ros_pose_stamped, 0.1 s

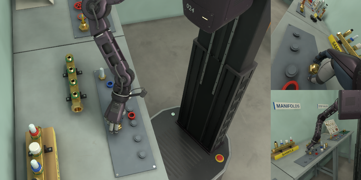R 423 -41 22, 0 0 -100, 89 46 0, 39, tips 13 14 104, 20 65 105, 5 66 105, -9 34 56, -18 33 51. Base. Camera 786 499 1123, -38 -46 -80, -77 63 0
pose: {position: {x: 0.4227, y: -0.0406, z: 0.0225}, orientation: {x: -0.521, y: -0.854, z: 0.002, w: 0.001}}
gripper: {position: 0.0394}
thumb: {thumb_x: 0.0127, thumb_y: 0.0136, thumb_z: 0.1042}
index: {index_x: 0.0198, index_y: 0.0653, index_z: 0.1053}
middle: {middle_x: 0.0053, middle_y: 0.0660, middle_z: 0.1054}
ring: {ring_x: -0.0086, ring_y: 0.0336, ring_z: 0.0558}
little: {little_x: -0.0182, little_y: 0.0329, little_z: 0.0505}
base: {forward: 0.0000, left: 0.0000, turn_left: 0.000}

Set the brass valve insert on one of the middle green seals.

pose: {position: {x: 0.4235, y: -0.0407, z: 0.0204}, orientation: {x: -0.520, y: -0.854, z: 0.002, w: 0.001}}
gripper: {position: 0.0393}
thumb: {thumb_x: 0.0128, thumb_y: 0.0133, thumb_z: 0.1042}
index: {index_x: 0.0198, index_y: 0.0655, index_z: 0.1053}
middle: {middle_x: 0.0053, middle_y: 0.0655, middle_z: 0.1047}
little: {little_x: -0.0180, little_y: 0.0329, little_z: 0.0506}
